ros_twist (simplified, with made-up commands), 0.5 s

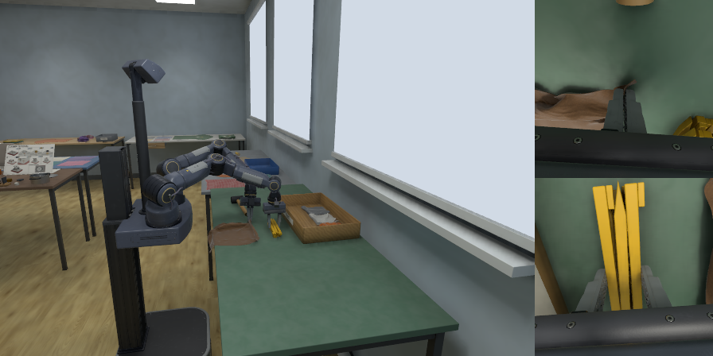R 595 -51 30, 0 1 -100, -100 -1 0, 40. L 485 77 21, -9 -34 -94, 99 1 -10, 2. Base. Camera 260 -1587 688, 19 95 -25, 98 -19 0

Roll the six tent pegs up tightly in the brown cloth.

right_twist: {linear: {x: 0.000, y: -0.001, z: -0.001}, angular: {x: 0.00, y: -0.01, z: 0.00}}
right_gripper: {position: 0.055}
left_twist: {linear: {x: 0.000, y: 0.000, z: 0.000}, angular: {x: 0.00, y: 0.00, z: 0.00}}
left_gripper: {position: 0.000}
cmd_vel: {linear: {x: 0.000, y: 0.000}, angular: {z: 0.000}}
